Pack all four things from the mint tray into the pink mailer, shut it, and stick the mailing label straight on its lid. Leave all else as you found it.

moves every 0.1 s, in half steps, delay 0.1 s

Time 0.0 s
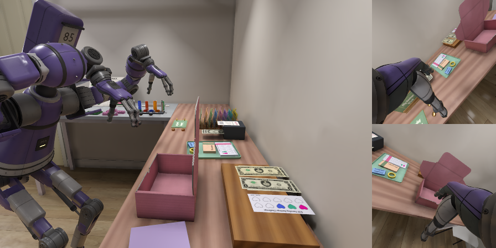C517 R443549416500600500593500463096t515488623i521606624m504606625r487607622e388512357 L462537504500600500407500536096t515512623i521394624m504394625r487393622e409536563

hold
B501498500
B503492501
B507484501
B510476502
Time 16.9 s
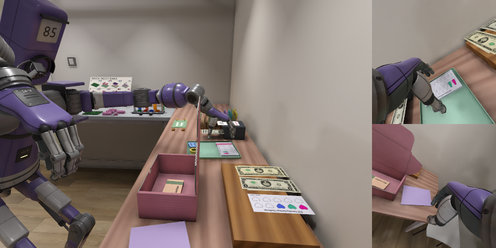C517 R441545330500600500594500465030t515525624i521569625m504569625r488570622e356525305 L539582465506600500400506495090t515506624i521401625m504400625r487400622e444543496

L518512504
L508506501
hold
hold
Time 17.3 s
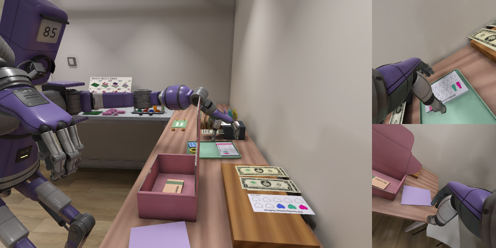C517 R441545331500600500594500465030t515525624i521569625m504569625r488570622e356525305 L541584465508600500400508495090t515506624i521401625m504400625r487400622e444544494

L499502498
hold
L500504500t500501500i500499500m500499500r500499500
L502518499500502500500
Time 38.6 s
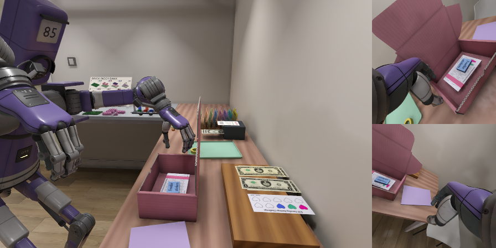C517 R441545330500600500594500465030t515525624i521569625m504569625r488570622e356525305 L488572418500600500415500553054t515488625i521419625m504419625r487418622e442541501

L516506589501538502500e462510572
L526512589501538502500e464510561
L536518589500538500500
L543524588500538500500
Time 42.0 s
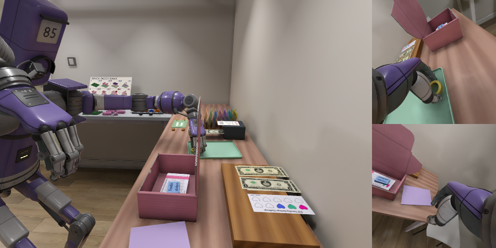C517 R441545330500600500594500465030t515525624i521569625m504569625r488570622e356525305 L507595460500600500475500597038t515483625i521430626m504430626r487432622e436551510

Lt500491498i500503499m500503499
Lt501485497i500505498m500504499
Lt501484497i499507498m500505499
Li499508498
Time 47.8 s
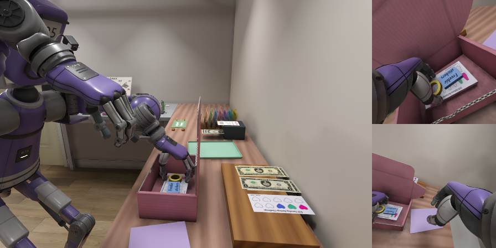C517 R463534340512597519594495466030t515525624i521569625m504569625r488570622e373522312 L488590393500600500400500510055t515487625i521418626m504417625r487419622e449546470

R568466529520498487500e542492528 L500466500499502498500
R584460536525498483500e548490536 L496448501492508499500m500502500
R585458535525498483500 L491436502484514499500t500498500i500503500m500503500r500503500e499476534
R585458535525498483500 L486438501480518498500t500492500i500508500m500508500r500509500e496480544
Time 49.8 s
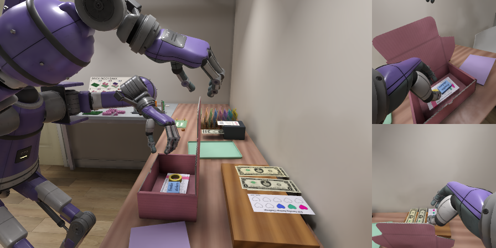C517 R505513360531578554593485468030t515525624i521569625m504569625r488570622e401516341 L477565392500596471406510533029t515475624i521430625m504431625r487430622e445541487

L499500498500500500500 B496472533
B495469537
B495467538
L499500498 B495467538
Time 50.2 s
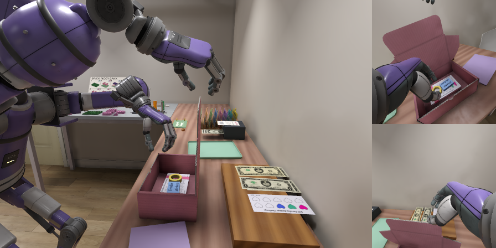C517 R505513366526578557596485477030t515525624i521569625m504569625r488570622e403516338 L474565396503596471404510524029t515475624i521430625m504431625r487430622e433541488

B496469536
B496473532
B497478526
B497484519
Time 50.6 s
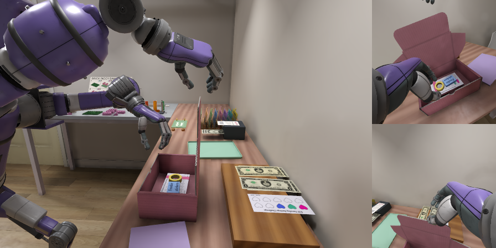C517 R505513373519578560598485487030t515525624i521569625m504569625r488570622e407516334 L471565399506596471401510513029t515475624i521430625m504431625r487430622e420541486

B498491510
hold
hold
hold
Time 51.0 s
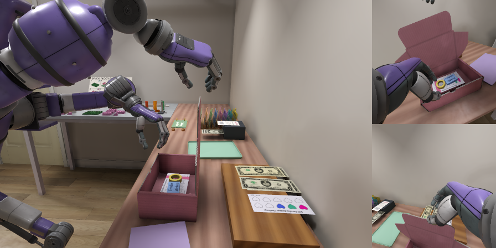C517 R504513376517578560599485491030t515525624i521569625m504569625r488570622e408516333 L470565400507596471401511510029t515475624i521430625m504431625r487430622e416541485

hold
hold
R501518504 L500516500
R503536508 L501536502
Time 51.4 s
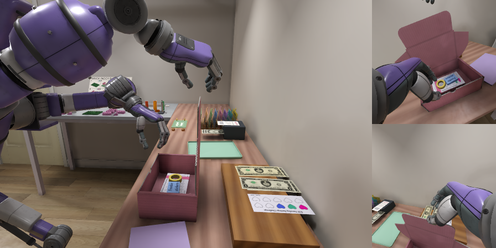C517 R504513376517578560599485491030t515525624i521569625m504569625r488570622e408516333 L470565400507596471401510510029t515475624i521430625m504431625r487430622e416541485

R505548509 L504548502
R505550509t500504500i500498500m500498500r500497500 L504550502t500499500i500501500m500502500r500504500
R505550509t500506500i500496500m500496500r500495500 L502550503t500496500i500503500m500504500r500506500
R505546509r500495500 L502546503m500504500r500506500
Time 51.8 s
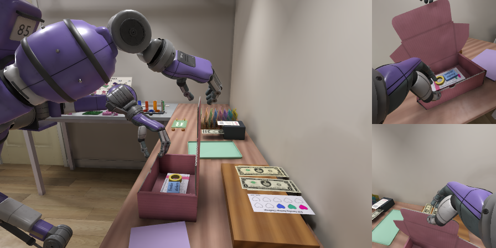C517 R505523378517578560598485491029t515525625i521569625m504569625r488570622e409522329 L470574401507596471401510510029t515475624i521430625m504431625r487431622e415546486

R502538509t500505500i500496500m500496500r500495500 L501536502t500497500i500503500m500504500r500506500
R500528510t500504500i500496500m500496500r500495500 L500528500t500497500i500503500m500504500r500506500e498508501
R499514506t500504500i500496500m500496500r500495500 L500514500t500497500i500503500m500504500r500506500
Rt500505500i500496500m500496500r500495500 Lt500497500i500503500m500505500r500506500
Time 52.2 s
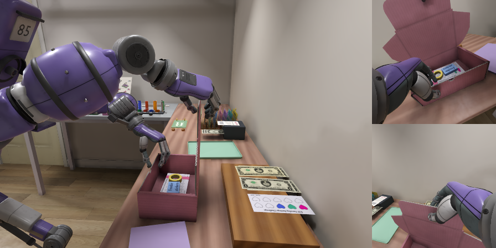C517 R506531380517578560599485491017t515532625i521564625m504564625r488563622e409528326 L471582401507596471401510510021t515471624i521434625m504437625r487439622e415550487

Rt500505500i500496500m500496500r500495500 Lt500497500i500503500m500505500r500506499
Rt500505500i500496500m500496500r500495500 Lt500497500i500503500m500505500r500506499
Rt500505500i500495500m500496500r500494500 Lt500497500i500504500m500505500
Rt500505500i500495500m500496500r500494500 Lt500496500m500505500
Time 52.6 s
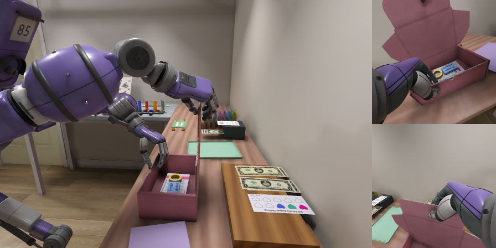C517 R506532380517578560599485491006t515537625i521559625m504559625r488557622e409528326 L471583401507596471401511510012t515467624i521438625m504443625r487447621e414550487

Rt500505500i500495500m500496500 Li500504500m500505500
Rt500501499i500499500m500495500r500499499 Lt500496500i500504500m500504500
Rt500501499i500500499m500495500 Lt500501500i500504500
Rt501508498i500496499m500500499r500498499 Li500504500m500501500
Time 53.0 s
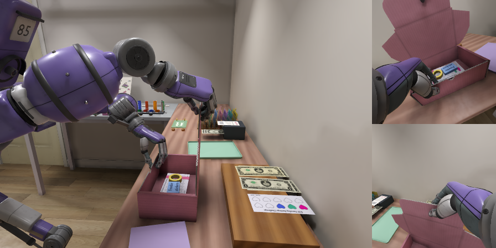C517 R506531380517578560599485491000t515539625i521555626m504554625r487552622e409528326 L471583401507596471401510510004t515464624i521443625m504448626r487448621e414550487

Rt501516495i499492498m500500499r500499499 Li500504500
R497500500500500490500t502522492i499489496m500498498r500498499 L500504500i500504500
R494502499498502478500i499488495m500495498r501497499 L500506500t500496499i500501499m500502499r500504500
R490502500497502470500i499487495e481518449 Lt501489497i500503498m500504498
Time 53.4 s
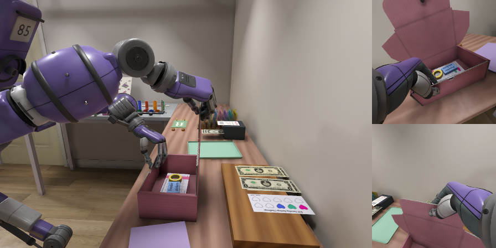C517 R505532380521577560598480491000t515542625i521555626m504554625r487552621e408530322 L471583401507596471401510510002t515465624i521448625m504449626r487449621e414551487

R487502500496500465500e477520447 Lt501483494i499506497m500506497
R487504500497498464500e479524453 Lt501482494i499507497r501504498
R487504500497500464500i500485494 Lm501506497r502505498
R488506501497500464500 L500500500500498500500
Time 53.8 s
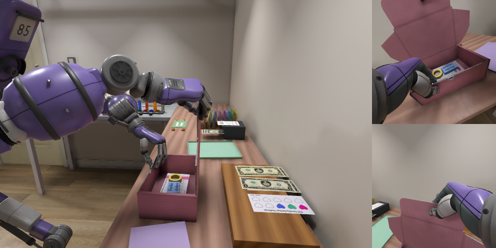C517 R504532380541570558589455491000t516542625i520556626m504553625r488551621e404535312 L471584401507596471401511510000t515462624i520449624m503450625r487450622e414551487

R488508501496500465500
R488510501496500462500
R491512502496500462500
R491518502496500462500t498519492i498485494m501497498
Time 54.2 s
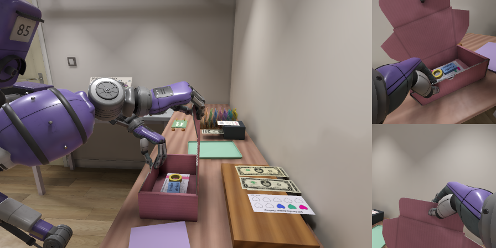C517 R501533380556560556576436492000t517541625i523556626m504553625r488550621e402542308 L471583401508596472401511510000t515462624i520449624m504449625r488450622e415551487

R493522501497500464500
R497528500497500464500
R501536502496500462500
R506544501496502462500
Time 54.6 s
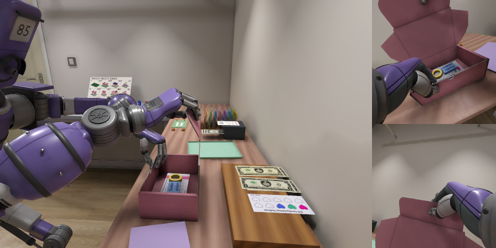C517 R499535381570544556556417495000t517543624i523557627m505554625r488551621e400560308 L471583401508596472401511510000t515462624i520449624m504449625r488450622e415551487

R510552500496502465500t497516494r500497499
R514556499495502468500i497482493
R519556498498502471500i497484493m500494497r501494497
R520556497499502476500
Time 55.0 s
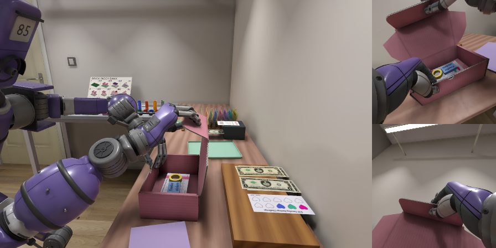C517 R500542381581522555528404498000t515542625i523554626m505555625r487555623e396586323 L471583401508596472401511509000t515462624i520449624m504449625r488450622e415551487

R518548497500502480500t499519492i497489495r502491496
R512534496500502490500
Rt501519492i498490496r501491496
hold
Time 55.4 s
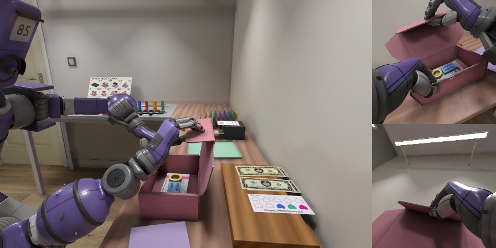C517 R502547381583511554513401499000t514541625i521553625m504556625r487558623e395592332 L470583401508596471401511510000t516462624i520449624m504449625r488450622e415551487

hold
R505512496503502510500t501509497i500495498m500496499r501494498
R500506497504502515500t500500501i501500500m500499500r501500500
R495496496503500518500t500499500i500501500m500501500r500501500
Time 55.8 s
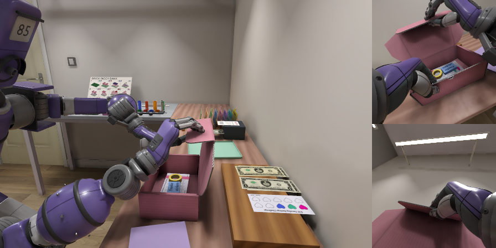C517 R502547381583512554514401499000t514540625i520553625m504556625r487558623e395592332 L470583401508596471401511510000t516462624i520449624m504449625r488450622e415551487

R490488497503500520500t500499500i500502500m500502500r500501500 Lt501484494r501506497
R486480498504500525500t500498499i499502499m500502499r500501500
R480474498504500528500t500497499i500502499m500502499r500502500 Lt501488496i500505498m500504498r501504498
R471466495504500528500t501491499i500508499m500508499r501507499e502420420 L501498502t500496499i500502500m500501500r500501499
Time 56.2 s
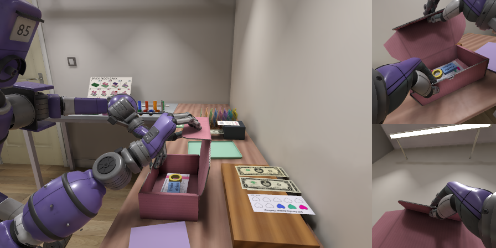C517 R499544381581522554528404497004t514539625i521557626m504559626r487560623e395586321 L471583401508596471401511510000t516462624i520449624m504450625r488451622e415551487

R464462493502500529500t501486500i500514500m500513500r501508498e497408421 L501496502t500501500i500499500m500499500r500499500
R460460488501500527500m500510500r500508499e493408429 Lt500501500i500499500m500499500r500499500
R461466482501500527500i500506500m500503500e488414439 L499496498t500501500i500498500m500498500r500498500
R470480468503500530500i501500500m500499500 L499482498t500502500i500497500m500497500r500497500
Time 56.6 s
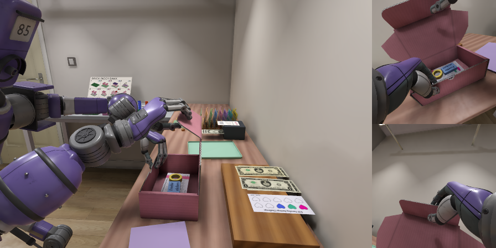C517 R491537379575537555547412495028t514526625i521569625m504571625r488568622e394568305 L471583401507596471401511509002t516465624i520448624m504448626r487449622e414550487

R479488453503502533500i500499500 L500464500t500505500i500494500m500493500r500493500
R488498446503502533500r500499500 L505452504t500511500i500487501m500489500r501488500
R493502442503502536500 L510446510498500501500i500487501m500489499r500484500
R495506441503502536500 L522446526494500502500m500489500r500489500
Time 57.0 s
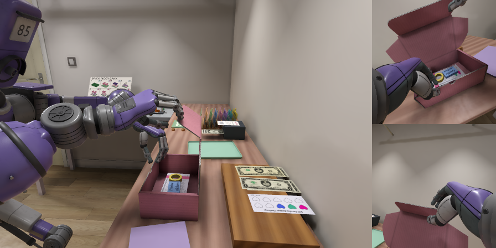C517 R486535370565552555566425493031t514524625i521570625m504570625r487570622e389553294 L471576401508596471401511509014t515470624i520441625m504441626r488442622e415548487

R496506442503502536500 L535448541491500505500i501496500r500494500e487476523
R500506444503502536500 L547448554486498505500
R505506448504502535500e487454493 L555448561484498505500m500499500
R515510451504502535500e504464505 L559450566484498505500i500499500
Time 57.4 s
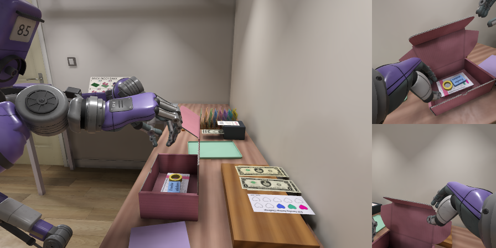C517 R485536357550567555583446490031t514524625i521570625m504570625r488569622e383541289 L478565409505594465401508508030t515476624i521432625m504431626r488431622e413543490

R523508457504502535500e517474515 L557452564486498505500
R532512463503502536500 L557452564485498507500
R540512467503502536500 L559452563484498505500
R548514473503502533500 L558456559485498504500
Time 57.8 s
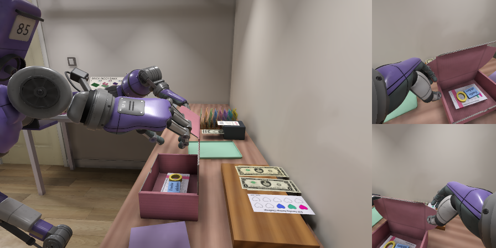C517 R490539346529577556595473487031t514524625i521570625m504570625r488569622e389533294 L492552425501588453400504506031t515476624i521431625m504431625r488430622e412539491

R553512474503502533500 L559456550485498504500
R547512479504502528500 L557466524488498504500
R533510484502502519500 L552480498491498505500
R521506488499502511500 L539488482494498502500
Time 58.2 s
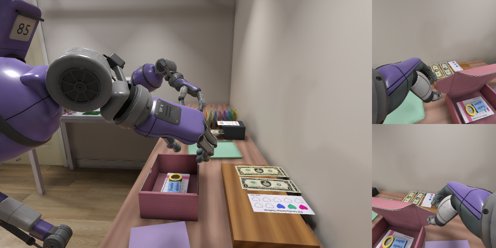C517 R498542342513580558599494486031t514524625i521570625m504570625r488569622e398531305 L503544433498583445400501505031t515476624i521431625m504431625r488430622e416536485

R511502494499502506500 L525498480496498501500
L513500487
L508500494
L505500496
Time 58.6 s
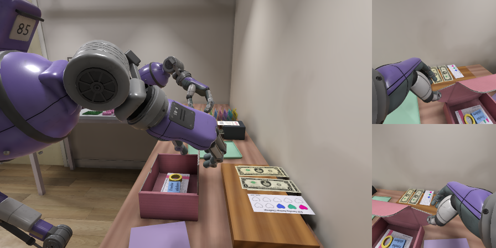C517 R501543341508581559599500486031t514524625i521570625m504570625r488569622e402529311 L509543429497581441400500504031t515476624i521431625m504431625r488430622e419534476

L502500499
hold
hold
R503516510 L499516488
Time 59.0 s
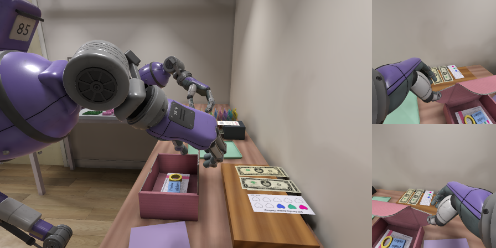C517 R501543341509581558599500485031t514524625i521570625m504570625r488569622e402529311 L510543429498581441400500504031t515476624i521431625m504431625r488430622e420533476

R506530521t501504499i500498500m500498500r500496500 L500532477t500497500i500502500m500503500r500504499
R506540528t501506499i500496500m500496500r500494500 L501540472t500495500i500504500m500505500r500506499
R505540529t500505500m500496500r500494500 L501538472i500504500m500505500
R503534523t500503500i500496500m500496500r500494500 L499534476t499496500i500505500m500505500r500504500
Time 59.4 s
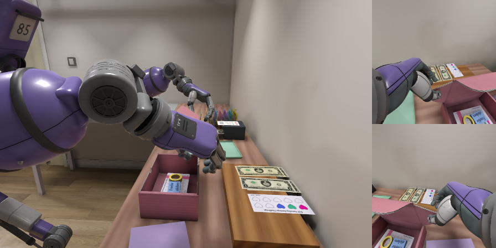C517 R502549345509581558599500485024t515528624i521567625m504567625r488565622e403532311 L510549424498581442400500504024t516473624i521433625m504434625r488435621e420537476

R502524516t500503500i500496500m500496500r500494500 L498526481t499496500i500505500m500505500r500504500
R502512509t500504500i500496500m500496500r500494500 L498514491t500496500i500505500m500505500r500504500
R501504504i500496500m500495500r500494500 Lt500496500i500505500m500506500r500504500
Rt500503500i500496500m500495500r500494500 Lt500496500i500505500m500506500r500504500
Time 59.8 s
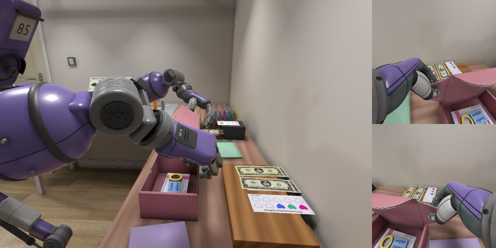C517 R503553348509581558599500485015t515532624i521562625m504562625r488558622e403535310 L509554421498581442400500504013t515468624i521439625m504440626r488440621e420540476

Rt500504500i500496500m500495500r500494499 L500498500t500496500i500505500m500506500r500504500
Rt500504500i500496500m500495500r500498499 Lt500496500i500505500m500506500r500504500
Rt500504500i500496500m500495500 Lt500495500i500505500r500504500
Rt500504500i500496500m500495500 Lt500495500i500505500r500504500
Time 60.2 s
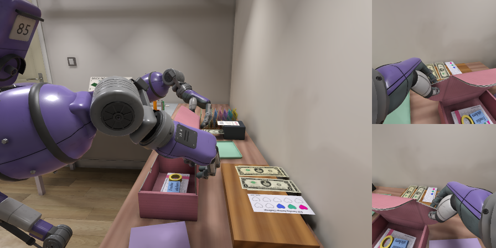C517 R503553348509581558599500485006t515536624i521558625m504556625r487553622e403535311 L509554421498581441400500504003t515464625i521445626m504447626r488445621e420540476

Rt500499500i500495500m500495500 Lt501493497i500503498m500503498r500507500
Ri500495500m500499500 Lt502486494i499506496m501505496
Rt500505499i500499499m500499499 Lt502479491i499509495m501507496r500503499
Rt501514496i500496498m500497498r500499500 Lr500503498
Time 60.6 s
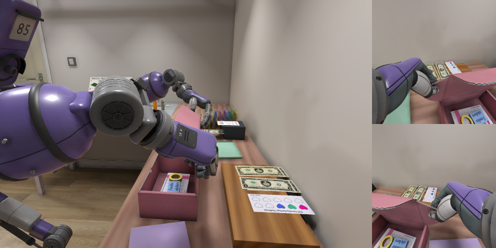C517 R503553348509581558599500485002t515535624i521552626m504552626r487554621e403535311 L509554421498581442400500504000t515462624i521448624m504449625r488450622e420540476

R500500500500502500500t502521493i500492496m500494497r500498499 L500498500500498500500
R496500501500512500500t502520492i499489495m501493496r501497499 L497498500498488501500
R491500502500522500500t502520492i499489495m501492496e480486475 L492500499498478501500t502481492e489498529
R488500504500530500500i499489495 L488500497500470500500
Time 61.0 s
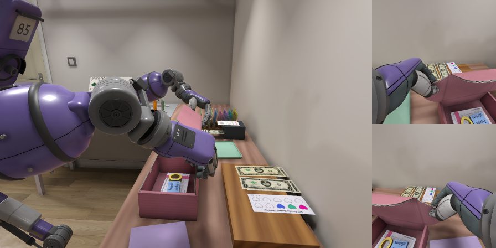C517 R502554348512581558598500480000t515540624i521552625m504553625r488553621e402535309 L509554421501581441400500498000t515461624i521448624m504449625r487449621e420540477

R488500507500536500500 L486498495500464500500
R488500507500538500500 L486498495500462500500
R487500510501536502500 L485500494500462500500
R487500513501538502500 L485500491500462500500
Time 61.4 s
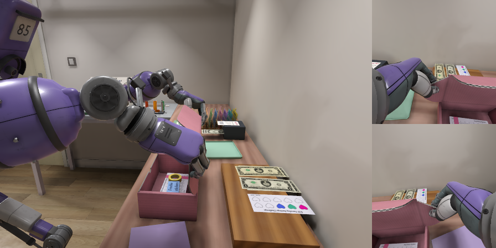C517 R500554349527581552589499455000t515540624i521552624m504553625r488554622e398531304 L507554421516581444404500472000t515461624i521448624m504448625r487449622e417540483

R487500513500538500500 L485500491500462500500
R488500514500536500500 L486500488498464501500
R488500517501538502500e512480519 L485500487498464501500e506486485
R488502520501538502500e515482526 L483500485500464500500
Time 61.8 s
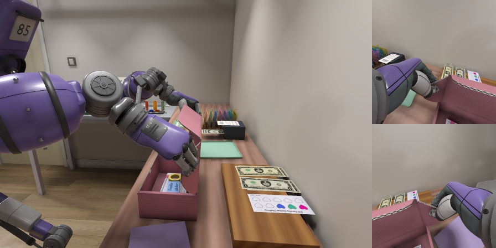C517 R498553351540581543573500432000t515540624i521552624m504553625r488554621e397528305 L504554419531581450415500447000t515461624i521448624m504448625r487449621e417538482

R484502522500536500500e518486529 L479502483500464500500
R481504525502532499500e514490525 L477502480499466498500
R477504526502528496500e512490521 L473504478498472497500
R474508528504518492500 L469508476495484494500
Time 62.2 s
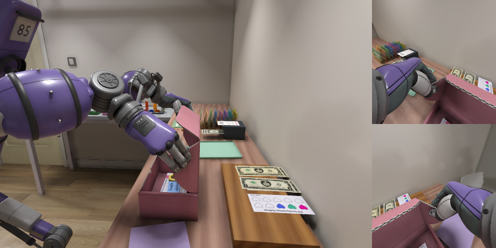C517 R494554354551580532553500415000t515540624i521553625m504552625r488552621e400524310 L500554417544580460432501427000t515461623i521447625m504449625r487451621e419536478

R470512530503508488500 L463512475493492488500
R468516527503502485500 L461516479493498485500t500483493i499512495
R467522526505498484500t501519492i499488495m500495497 L462522481493502485500
R467526523505494484500 L463528485493506485500i499511496
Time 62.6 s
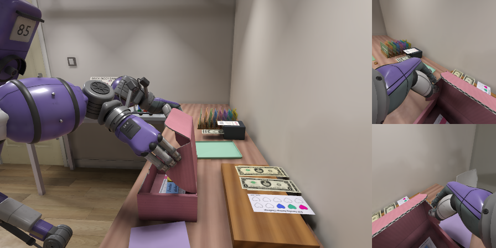C517 R488556358562573529547496412000t518540624i521556625m504551624r488551620e400525309 L493555414555573460437504422000t517460623i521445625m505449625r488452620e419538478

R469530519504492482500 L465532487492508483500
R470534513505490481500t498518492m501496498 L468536492492510483500
R471538512507488482500e482530471 L471540495491512485500
R475538510505486486500e483526475 L474542495493512488500e480528533
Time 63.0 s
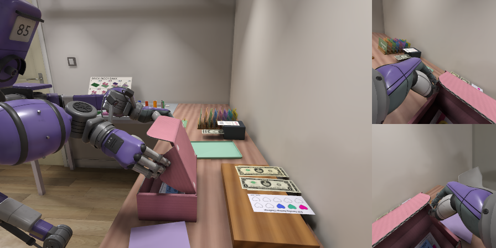C517 R481560360571562533548491413000t518540624i521558626m504552625r488551620e397531303 L486560414564562454436509424000t517461623i520444626m504448626r488452620e416545485

R479536509504488489500e484534477 L478542497495512491500t498483493i500513495e481522528
R489524509e491528485 L488530497
R496514508501494502500e498512497 L496522495500506503500
hold
